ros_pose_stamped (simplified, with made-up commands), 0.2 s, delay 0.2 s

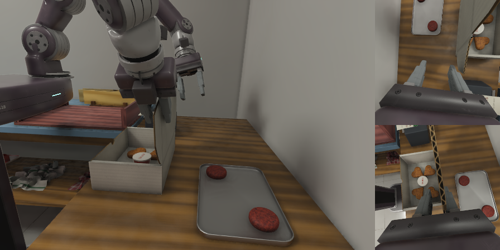R 481 -82 172, 6 57 -82, 100 1 8, 29. L 540 170 179, 23 -40 -89, -96 8 -28, 55. Base. Camera 567 -494 284, -5 95 -30, 100 7 4
right_pose: {position: {x: 0.4813, y: -0.0825, z: 0.1718}, orientation: {x: -0.663, y: -0.686, z: -0.238, w: 0.185}}
right_gripper: {position: 0.0293}
left_pose: {position: {x: 0.5403, y: 0.1698, z: 0.1789}, orientation: {x: 0.636, y: -0.734, z: 0.233, w: 0.049}}
left_gripper: {position: 0.0551}
base: {forward: 0.0000, left: 0.0000, turn_left: 0.000}

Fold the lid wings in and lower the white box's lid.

right_pose: {position: {x: 0.4814, y: -0.0825, z: 0.1719}, orientation: {x: -0.663, y: -0.686, z: -0.238, w: 0.185}}
right_gripper: {position: 0.0234}
left_pose: {position: {x: 0.5404, y: 0.1698, z: 0.1788}, orientation: {x: 0.636, y: -0.734, z: 0.233, w: 0.049}}
base: {forward: 0.0000, left: -0.0001, turn_left: 0.000}
